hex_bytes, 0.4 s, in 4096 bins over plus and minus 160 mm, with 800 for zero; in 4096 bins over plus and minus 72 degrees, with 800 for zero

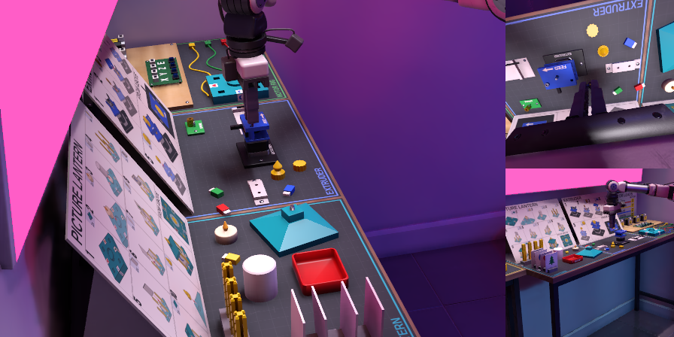R -45 648 1381, 0 100 0, 24 0 -97, 7. Camera 763, -3 48 88, 100 7 0

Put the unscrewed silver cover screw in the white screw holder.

766BCE9F67F880584DFFF
